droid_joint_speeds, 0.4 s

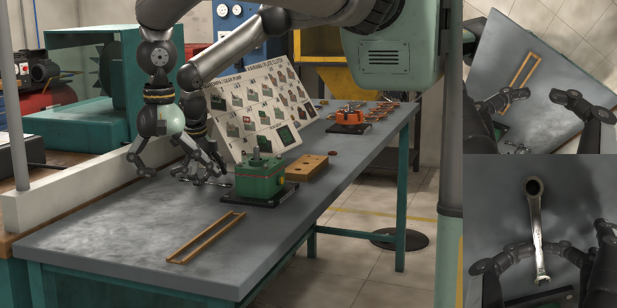R joints 85 3 -125 58 -65 9 -119, 602 -118 4, -1 -17 -98, -3 -98 17, 7, tips 0 -15 129, 23 81 144, 0 10 131, -23 81 143. L joints 122 70 -130 123 -76 2 -12, 414 378 179, 1 0 -100, 87 49 1, 24, tips 0 22 129, 23 -102 129, 0 -20 130, -23 -101 131. Torso joints 838. Base. Camera -204 1329 511, 43 -87 -25, -90 -43 -4

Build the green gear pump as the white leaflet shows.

[0.00, 0.10, 0.05, 0.08, 0.08, 0.01, -0.03, 0.94, 0.000, -0.012, 0.004, 0.000, 0.000, 0.000, 0.000, 0.025, 0.014, 0.000, 0.000, 0.000, 0.00, 0.00, 0.00, 0.00, 0.00, 0.00, 0.00, 0.81, 0.000, 0.000, 0.000, 0.000, 0.000, 0.000, 0.000, 0.000, 0.000, 0.000, 0.000, 0.000, 0.000, 0.000, 0.000, 0.000]
